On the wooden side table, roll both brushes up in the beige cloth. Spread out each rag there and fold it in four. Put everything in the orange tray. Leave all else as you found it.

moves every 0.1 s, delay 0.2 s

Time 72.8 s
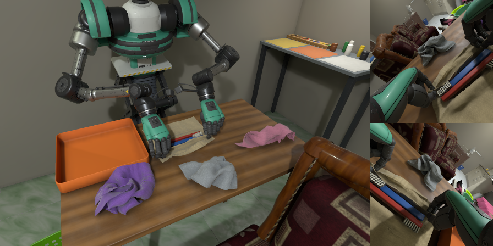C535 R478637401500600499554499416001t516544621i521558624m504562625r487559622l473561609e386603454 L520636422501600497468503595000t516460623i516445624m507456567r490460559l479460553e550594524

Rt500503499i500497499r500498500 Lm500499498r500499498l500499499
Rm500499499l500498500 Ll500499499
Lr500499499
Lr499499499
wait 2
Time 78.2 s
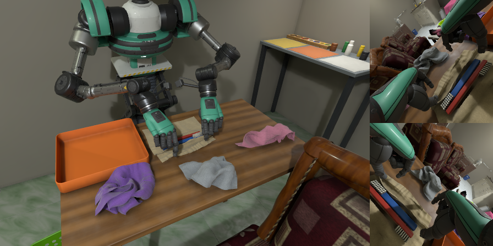C535 R482629398502600498567497426044t515506625i515587626m506544573r490540565l479539559e389600450 L517630415500600497488503599011t515472624i515435626m506456574r490460566l478461560e549591519

R500501500499499499500t500507500i500496500m500500499r500500499l500500499 L499501499499501499500
Rt500502500i500495500m500500499r501500500l500499500 L499501500
R499500500t500508500i500490500m500500501 L499501500
R499500500t500501500i500499500m500500501
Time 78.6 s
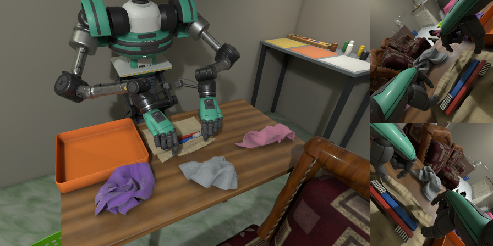C535 R482630398503600497568496427036t515511625i515582626m506544573r490540566l478539559e388600450 L516630415501600496489504599010t515471624i515435626m506456574r490460566l478461560e549591519

R500501500t500507499i500495499m500500499r500500499l501501499 L499501500
R500501500499500500500t500501500i500495500m500499500r499500500l500501500 L499501500499501500500i500501500
R500501500t500506500m500500501 Lt500499500
Rt500510500i500494500m500500501 L500501500
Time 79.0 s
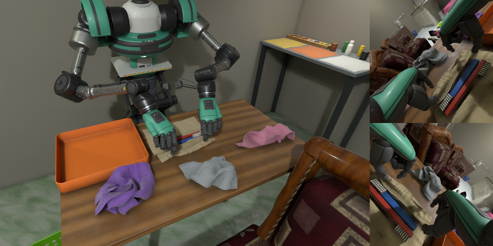C535 R482630397503600496568495427028t515517624i515576625m506543573r490540566l479539559e388600450 L516630415501600495489505599010t515471624i515435626m506456574r490460566l478461560e548591519

R500501500t500511500i500494500 L499501500
R500501500500499500500t500504500i500494500
R500503500t500504500i500495500 L499502500
R499504500t500503499i500496499 L500503500
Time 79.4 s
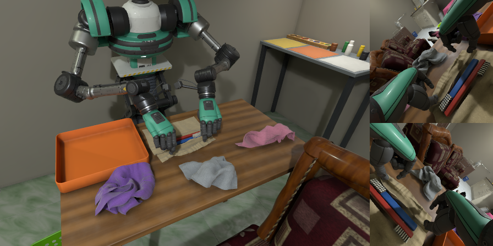C535 R482631397503600496568495427015t515526625i515569626m506543574r490540566l478539560e388600451 L515631414501600495490505599009t515470624i516436626m506456574r490460566l478461560e548591519

R500506500t500501500i500498500 L500505500
R500507500t500502499i500497499 L500506500
R500508501t500505499i500494499m500500498r500500498l501500498 L499507500
R500509500t500499500i500499500m500501500r501500500l501500500 L500507500
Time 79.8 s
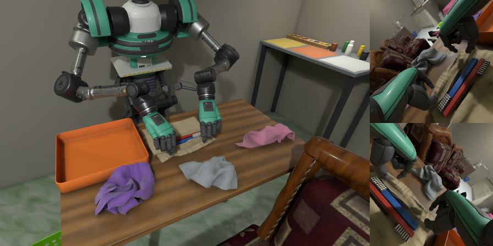C535 R482633397503600496568495427012t515528624i515566625m506543574r490540566l478539560e387601451 L515632414501600495490505599009t515470624i516436626m506456574r490460566l478461560e548592519

R500508500t500503500i500497500m500500499r500500499l501500499 L500506500
R500506500t500498501i500502501m500500501r500500501l500500501 L500505500
R500503501t500502500i500498500
Rt500499500i500502500
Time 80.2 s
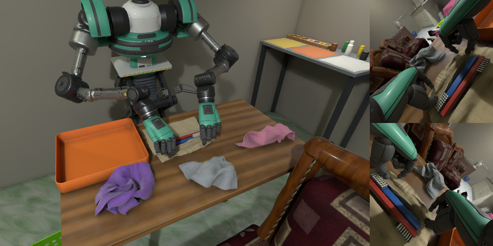C535 R482636397503600496568495427008t515530624i515563625m506543573r490540565l479539559e387602452 L515635414501600495490505599009t515470624i516436626m506456574r490460566l478461560e547593519

hold
R500500500
L500500500
hold
R500500500
R499501500
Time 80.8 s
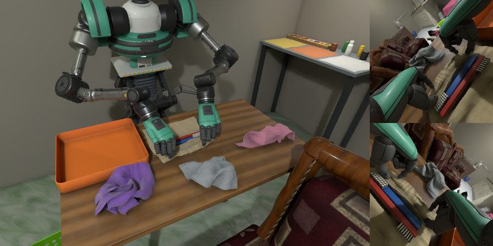C535 R482637397503600496568495427009t515530624i516564625m506543574r490540566l478539560e387602452 L515636414501600495490505599009t515470624i516436626m506456574r490460566l478461560e547593519

L500500500
hold
Rt499499501
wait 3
L500501500
hold
Rt499498500
hold
hold
R501501499502500502500 L500501500502500501500
R501502499504500504500t499498500 L500501499503500501500t499501500
R502502498505500505500 L500501498504500500500
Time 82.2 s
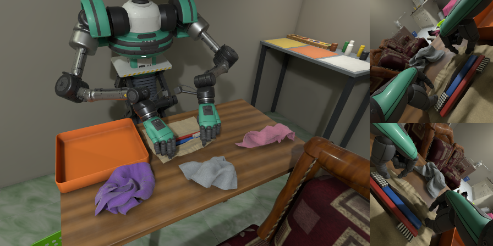C535 R482637397503600496568495427009t515530624i516564625m506543574r490540566l478539560e388602452 L515636414501600495490505599008t515470624i516436626m506456574r490460566l478461560e547593519

R501502498505500504500t499497501 L500501499504500500500
R501501499504500503500t500499500 L500501499
Rt501506499i500497499m500500499r500500499l500500499
Rt502511497i501492498m500500497r500500497l501500497 Lt501500500i499500500
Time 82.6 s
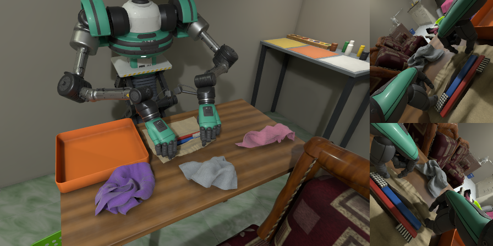C535 R482637397497600503569504427011t514528625i516563625m506543574r490540566l478539560e392600450 L515636414500600500490500599009t514470624i516437626m506456574r490460566l478461560e546592517

Rt501512497i501491497 Li499499500
Ri501493498m500500497r500500497
R500500500t500503500i500498500m500500497r500500497l501500498
Rt500501500i500499500m500500497l501500498 L500501501t500498500i500501500
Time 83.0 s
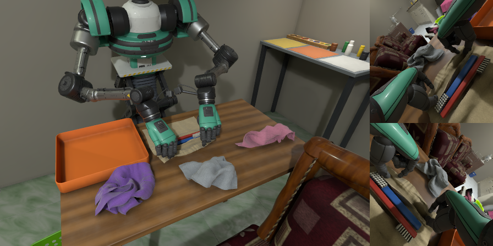C535 R482638397496600504568506427000t516539622i517556622m506544571r490540563l479539557e392600450 L515636414500600501490499599009t515470624i515437625m506456574r490460566l478461560e546592517

Rt500501500i500499500m500500497r500500497l500500498 Lt500494499i501506499m500500499r500500499l500500499
R499500501t500503499i500497499m500500497r500500497l500500498 L500501502t501490497i502510497m500500497r500500497l501500497
Ri500498500m500500497l500500498 Lt501489497i502511497
R499499501i500497500m500500497r500501498l500501498 L500500502m500500497r500500497
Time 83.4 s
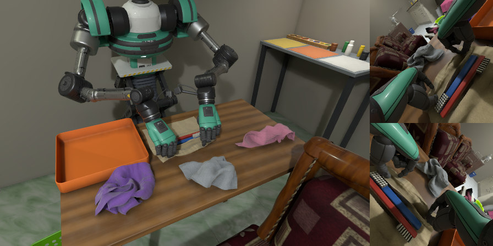C535 R482638397496600504568505427000t516540622i517554622m507544568r490540560l479539555e392600450 L515636414500600501490499599004t515467624i516440625m506456573r490460565l478461559e546592517

R499499501t500503500m500500497r500501498l500501498 Lm500500497r500500497l501500497
R498500501i500497499m500501498 Lt500496499i500503499m500500497
Rt501504499i501496499m500501498r500501499l500501499 L500500501i500504499m500500497r500500497
R499500501t501505499 L500500502t500495499m500500497r500500497l500500498
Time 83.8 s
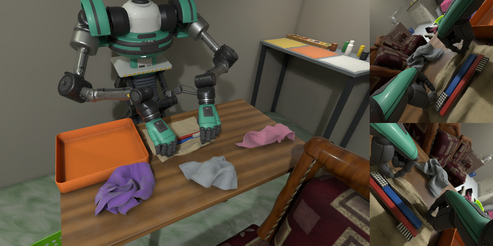C535 R482637398496600504568505427000t516541622i517553623m507544564r490540557l478540552e391600450 L515636415500600501490499599000t516460622i517447623m506456569r490460561l479461556e546592517

R499500502r499502499l500501499 Lm500500497l500500498
Ri500496499 L500499501i501505498m500500497r499499498
Rt500505498i500495498 Lt500494498i501506498m500500497r499499498l500499498
Rt500494502i499505502m500499508r500499507l501498506 Lm500499498l500499499
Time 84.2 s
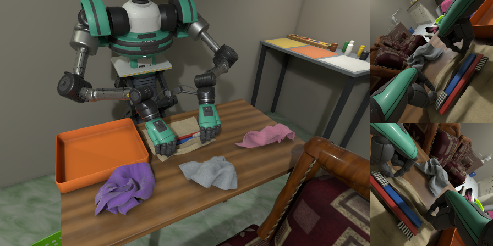C535 R481637398496600504568505427000t516542623i517553623m507545563r490542556l478542551e391601450 L515636415500600501490499599000t516460623i517447624m506456566r491460558l479461553e547592518

Rr500498507 Lm500499498r500499499l500499499
Rt500495502i499507503 Lr500498499l500499499
R500500500r500500502
Ri498507502m500500502r500500502l500500502 Ll500499499
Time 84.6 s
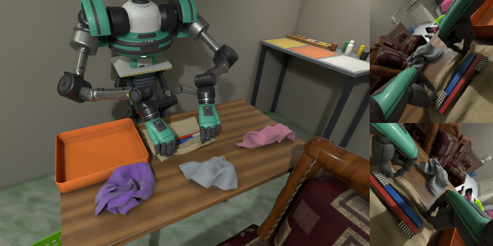C535 R481637398496600504568505427000t515538624i517553624m507544569r490541561l479540555e391601450 L515636415500600501490499599000t516460623i517447624m506455563r490459557l479460552e547592518

Ri499507502
Ri499507502m499500502r500500502l500500502
Rm499500502r500500502
hold
Ri499506501
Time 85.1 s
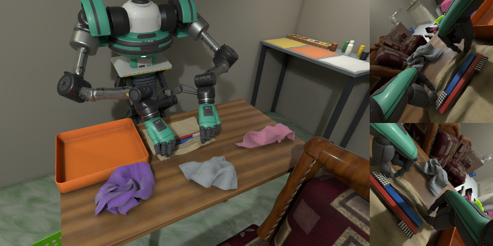C535 R481637398496600504568505427000t515536625i516557626m506544574r490540566l478540559e391600450 L515636415500600501490499599000t516460623i517447624m506455562r490457556l478458551e547592518

Rm500500501 Lt500493498i501507498
R500501499t500499500i499508501 L500499500t500491497i501508497
R500500499499500499500t500500499i499507501 L500498500i502509496
R500498499t500497499i498510500 L501497500t501491497i502509496
R501497500499500499500t500499500i499505500 L501497500
R501495499499500499500t500495500i499505499 L500496500
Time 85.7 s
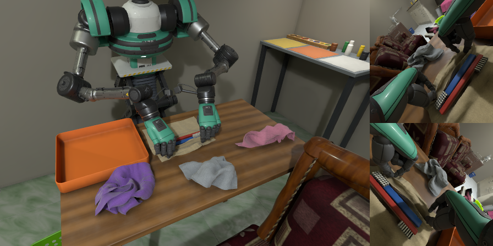C535 R481637398497600503568504427003t515535624i515563626m506544574r490540566l478540559e390601450 L515636415500600501490499599000t515458622i517449623m507455562r490457556l478458551e547592518

R501494499498500499500i500499499 L500496500
R500494499498500499500t500495500i500500499 L500496500t500505502i498494502m500501506r500501504l501502504
R500496500499500499500i500499500 L500497500t500501502i499498502m500502512r500502510l501503509
Lt500500502
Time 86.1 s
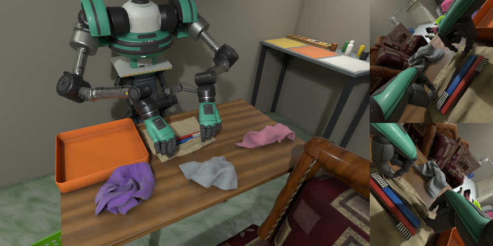C535 R482635397498600501568502427009t515531624i515565625m506544574r490540566l478540559e390600450 L515634415500600501490499599000t515459623i517448624m507455564r490458557l478459551e547592518

Lt500497501i500503501r500501506
R500499500t500498500i500502500 L500499500t500504500i500498500
R501497500500496500500 L501497500500503500500i499496500
R502494499500492500500t500497500i500503500 L502494500500507500500t500501499i500499499
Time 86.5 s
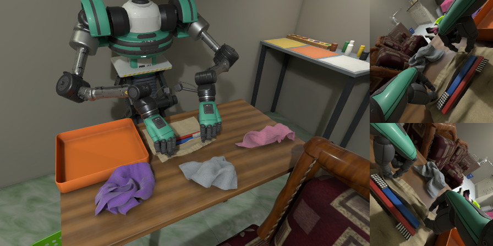C535 R482634397499600501568501427011t515529624i515565625m506544574r490540566l478540559e390600450 L515634415500600501490499599000t515460625i516446626m506457574r490460566l479461559e547592518

R502491499500489500500t500497500i500503500 L503492501499510500500t500505500i499495500
R502491499500487499500i500503500 L503490501499511500500t500502500i500498500
R503491499500485499500t500497500i500503500 L504490501500512500500t500507500i499493500
R503491498500484500500i499503500 L504490500500513500500t500502500i500498500
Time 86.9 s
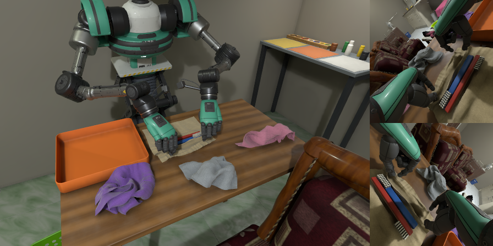C535 R483631397499600501578501437015t515525624i515568625m506544574r490540566l478540559e389598449 L516631415500600500502500600001t515465624i516442625m507457574r490460566l479461560e549590519

R503491498500484500500t500496500i499504500 L503492500500513500500t500507500i499493500
R503492498500484500500 L503492500500513501500t500502500i499498500
R503494499500484499500t500496500i500504500 L503494500500513501500t500507500i499493500
R502496499500485499500i500502500 L503496500500513500500t500501500i500498500
